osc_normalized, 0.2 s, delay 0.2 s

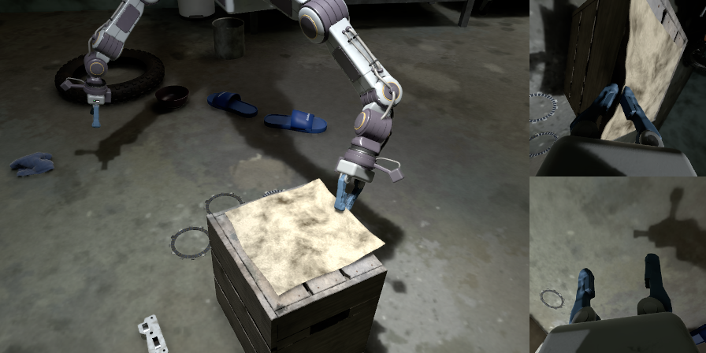R 488 -26 238, 24 0 -97, 0 -100 0, 72. L 19 717 327, 51 37 -77, 81 7 58, 1. Base. Camera 417 1260 928, -29 -72 -62, -93 37 0

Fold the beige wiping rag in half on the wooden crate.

[0.000, 0.000, 0.000, 0.000, 0.000, 0.000, -1.00, 0.039, 0.001, 0.011, -0.022, 0.214, 0.002, 1.00, 0.000, 0.000, 0.000]
